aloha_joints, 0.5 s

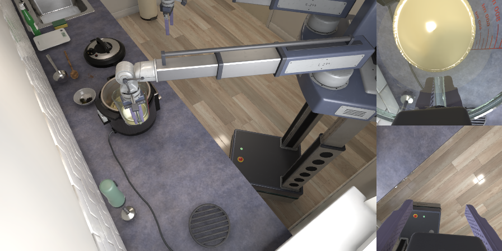R joints 0 149 194 0 -90 0, 795 -169 303, 0 0 -100, 0 -100 0, 80. L joints 20 189 184 -6 -91 -74, 766 454 304, -6 9 -99, -81 -59 0, 15. Torso joints 963. Camera 463 967 1118, 10 -54 -83, -98 -20 1
[0.345, 0.189, 0.184, -0.105, -1.596, -1.289, 0.19, 0.000, 0.149, 0.194, -0.001, -1.571, 0.000, 1.00, 0.963]

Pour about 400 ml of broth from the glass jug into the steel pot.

[0.345, 0.190, 0.184, -0.103, -1.596, -1.290, 0.00, 0.000, 0.148, 0.193, -0.001, -1.570, 0.000, 1.00, 0.963]
